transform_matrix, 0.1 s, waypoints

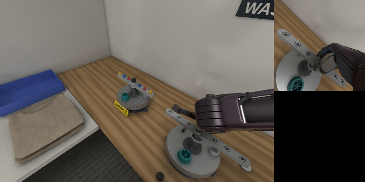R 441 -16 165, 0 0 -100, 97 -25 0, 24, tips 13 20 104, 20 57 105, 5 57 105, -9 36 47, -18 35 43. Base. Camera 124 43 538, 66 40 -63, 52 -85 0
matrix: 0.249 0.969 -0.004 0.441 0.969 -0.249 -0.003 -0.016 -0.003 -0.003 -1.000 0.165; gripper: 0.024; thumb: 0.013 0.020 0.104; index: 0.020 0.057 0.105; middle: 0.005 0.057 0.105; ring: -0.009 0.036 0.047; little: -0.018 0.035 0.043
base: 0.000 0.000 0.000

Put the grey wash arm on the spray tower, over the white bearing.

matrix: 0.263 0.965 0.004 0.441 0.965 -0.263 -0.002 -0.017 -0.001 0.004 -1.000 0.154; gripper: 0.009; thumb: 0.014 0.041 0.098; index: 0.019 0.047 0.102; middle: 0.004 0.047 0.101; ring: -0.009 0.036 0.046; little: -0.018 0.034 0.044
